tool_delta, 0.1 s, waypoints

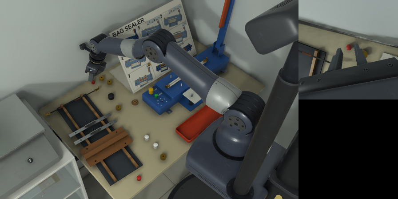R -271 1136 1105, -28 96 9, 31 0 95, 31. Base. Camera 1185, 0 76 65, 100 0 0

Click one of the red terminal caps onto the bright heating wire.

R494500521499498500500 B500500500
